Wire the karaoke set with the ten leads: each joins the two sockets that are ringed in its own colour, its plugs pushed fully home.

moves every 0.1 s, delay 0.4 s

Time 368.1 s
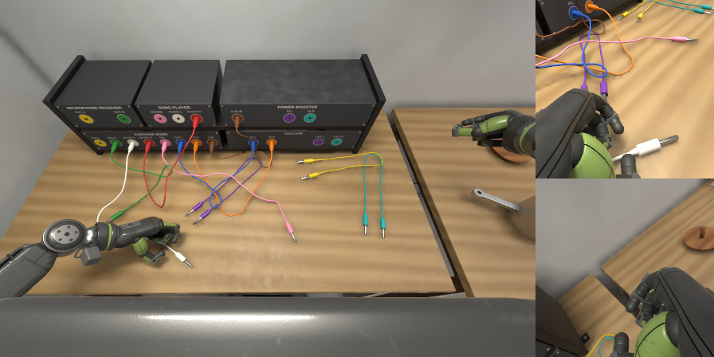C558 R608594344448566554581518556014t517527606i517568608m506544574r490540566l478539559e635547232 L437654288543585469442500418014t517474606i517432608m506457574r490460566l478461559e380589218 E500558

L500500501
R500500500
hold
L500500500
L503502497
L507505495500499500500
L511509492
L512513491500499500500
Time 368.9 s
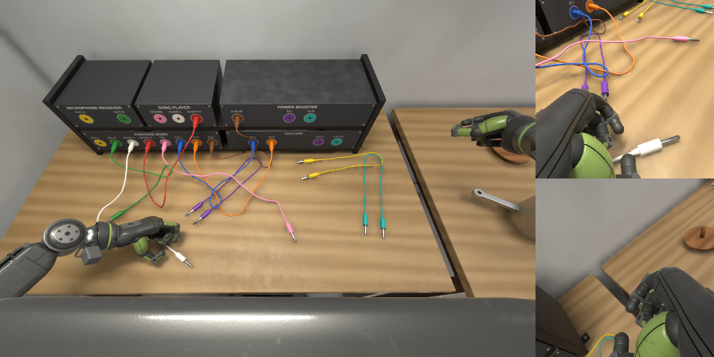C558 R608595345448566554581518556014t517527606i517568608m506544574r490540566l478539559e635547232 L437654289543585469442500418014t517474606i517432608m506457574r490460566l478461559e380589218 E500558

L509514494500499500500
L505513497
L501509499500499500500
L499506500
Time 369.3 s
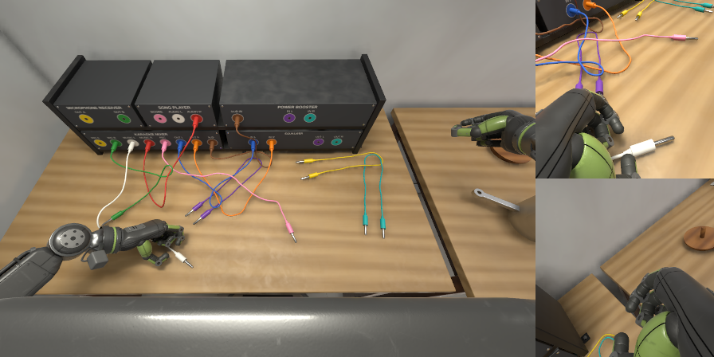C558 R608595345448566554581518556014t517527606i517568608m506544574r490540566l478539559e635547232 L440657287543585470443500418014t517474606i517432608m506457574r490460566l478461559e382590216 E500558

hold
hold
Lt499500501
hold
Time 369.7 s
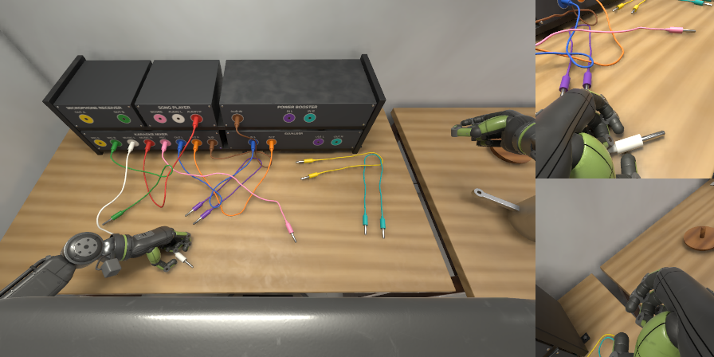C558 R608595345448566554581518556014t517527606i517568608m506544574r490540566l478539559e635547232 L443662285544585470444500417014t517474606i517432608m506457574r490460566l478461559e384594215 E500558

hold
Lt499496501i500504501
hold
Lt500495500
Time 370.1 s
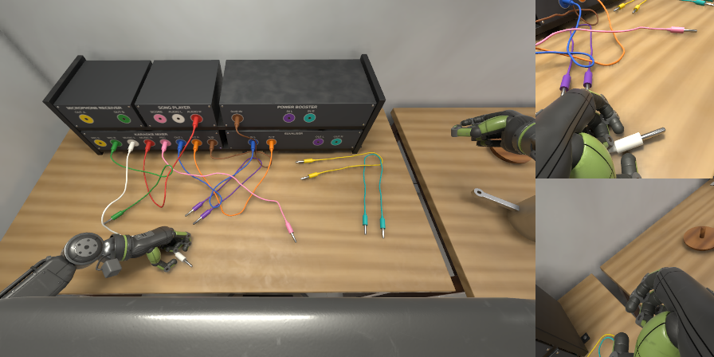C558 R608595345448566554581518556014t517527606i517568608m506544574r490540566l478539559e635547232 L442662285544585471444500417014t518474606i517432607m506457574r490460566l478461559e384594215 E500558

Li500505500
Li500505500
L499503499
Lt499504500i500505500
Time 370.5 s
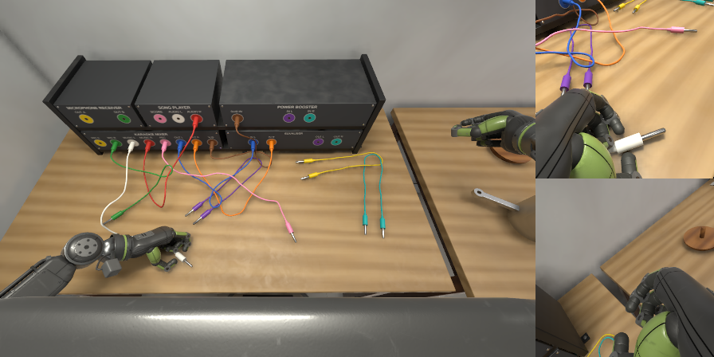C558 R608595345448566554581518556014t517527606i517568608m506544574r490540566l478539559e635547232 L442662285544585471444500417011t518472606i518434608m506457574r490460566l478461559e384594215 E500558

hold
Li500504501
Li500504501
Li500504501
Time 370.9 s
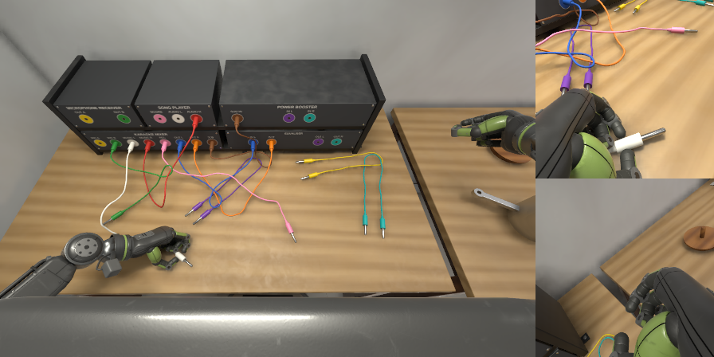C558 R607595345448566554581518556014t517527606i517568608m506544574r490540566l478539559e635547232 L442662285544585471444500417006t518469606i518438607m506457574r490460566l478461559e384594215 E500558

Li500505500
Li501505500
Li501505500
Lt499499500i500501499
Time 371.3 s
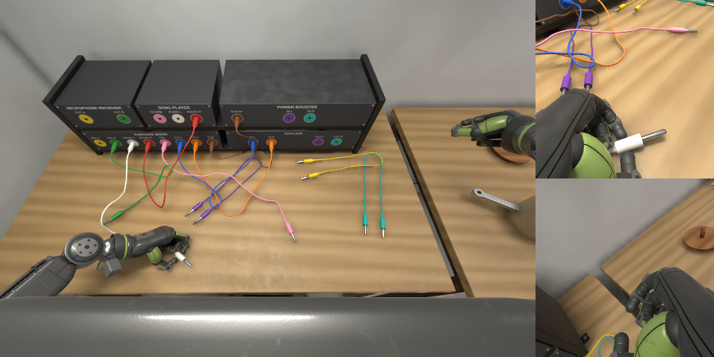C558 R607595345448566554581518556014t517527606i517568608m506544574r490540566l478539559e635547232 L443662285544585471445500417007t518471605i518442607m506457574r490460566l478461559e384594215 E500558

Lt500496500i500503498m500500497r500500497l501500498
hold
Lm500500497r500500497l501500497
Lt500497499m500500497r500500497
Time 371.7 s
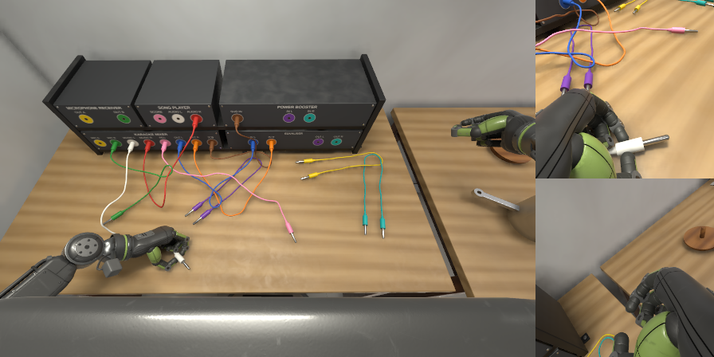C558 R607595345448566554581518556014t517527606i517568608m506544574r490540566l478539559e635547232 L443662285544585471445500417005t518472605i519447608m506457574r490460566l478461559e384594215 E500558

Li501505498m500500497r500500497l500500498
Lm500500497r500500497l500500498
hold
Lt499498499m500500497r500499497l501499498
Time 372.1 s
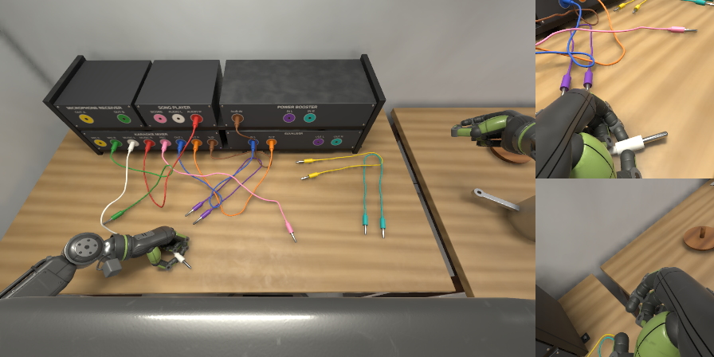C558 R608595345448566554581518556014t517527606i517568608m506544574r490540566l478539559e635547232 L443662285544585471444500417003t518469606i519446607m506457571r490460564l479461557e384594215 E500558

Lt499497499r500499498
L499500499t500488494i503513492l500499499
L500498499t502478487i505522484m500499500r500498500
L500493501500499500500t503471479i507528474m500499499r500499499l500499499
L499486503499496500500t503474481i507527476m500499498r500499498l500499498
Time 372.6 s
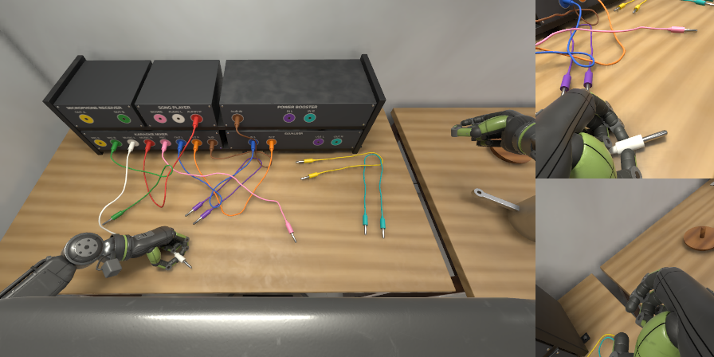C558 R608595345448566554581518556014t517527606i517568608m506544574r490540566l478539559e635547232 L442662285544585471444500417003t519469606i519446607m506456567r490460560l479460554e384594215 E500558

L499479507498488501500t501476484i506526480m500500497r500499497
L498475512497480502500t501481488i506523484m500500497l500499498
L498472516496474502500t500485491i505520487m500499497r500499498l500499498e499491487
L498471519495469501500t500485490e510504481
